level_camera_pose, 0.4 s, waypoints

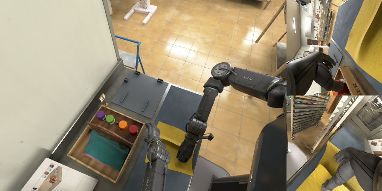R 199 836 153, 4 100 9, -42 9 -90, 72, tips 12 -4 105, 18 83 106, 3 77 105, -11 83 103, -23 81 89. L -1 755 232, -51 82 26, -42 3 -91, 50, tips 12 -8 104, 18 -70 106, 3 -71 105, -11 -71 102, -23 -73 92. Base. Camera 857, -3 85 52, 100 3 0
R550709288504600509458509410072t500500500i500500500m500500500r500500500l500500500 L500689308449582526458503409050t500500500i500500500m500500500r500500500l500500500 B500500500

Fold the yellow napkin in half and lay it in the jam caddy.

R549710286504599509458510410080i500501500m500518499l500502499
